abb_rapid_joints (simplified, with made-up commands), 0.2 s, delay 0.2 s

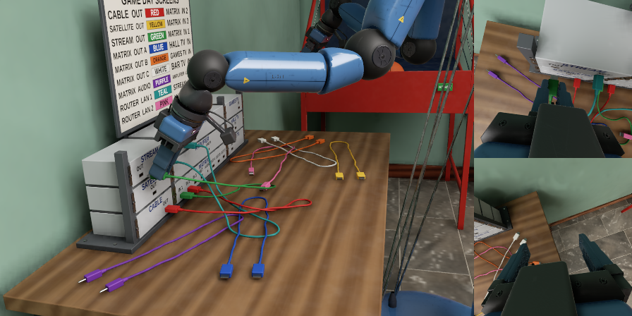R joints 33 0 120 13 -88 -20, 482 -419 253, 57 -10 -82, -17 -99 0, 94. L joints 34 22 74 18 -70 -36, 602 490 152, 52 0 -85, 1 -100 0, 19. Torso joints 804. Base. Camera 168 1279 446, 31 -90 -30, -95 -31 -6
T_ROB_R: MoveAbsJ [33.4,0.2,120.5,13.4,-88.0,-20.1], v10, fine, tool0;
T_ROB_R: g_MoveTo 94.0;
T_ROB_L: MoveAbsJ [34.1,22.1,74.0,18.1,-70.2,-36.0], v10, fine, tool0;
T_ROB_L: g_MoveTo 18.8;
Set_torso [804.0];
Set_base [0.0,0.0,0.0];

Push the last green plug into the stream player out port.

T_ROB_L: MoveAbsJ [33.5,23.3,72.3,17.3,-69.6,-35.5], v50, fine, tool0;
T_ROB_L: g_MoveTo 0.0;
